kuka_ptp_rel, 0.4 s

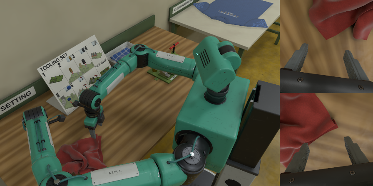R joints 92 0 -91 85 92 -89 74, 528 140 97, 0 0 -100, 19 -98 0, 68. L joints 101 46 -105 85 98 -83 -94, 666 315 100, 0 0 -100, -75 67 0, 69. Torso joints 558. Base. Camera 27 687 1023, 32 -65 -69, -90 -44 -1

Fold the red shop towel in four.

R: PTP_REL {A1 -0.86, A2 0.29, A3 -0.36, A4 0.06, A5 -0.74, A6 0.33, A7 -7.31}
R: GRIP(58.5)
L: PTP_REL {A1 -0.84, A2 0.06, A3 -0.08, A4 0.44, A5 -0.72, A6 0.86, A7 0.20}
L: GRIP(58.9)
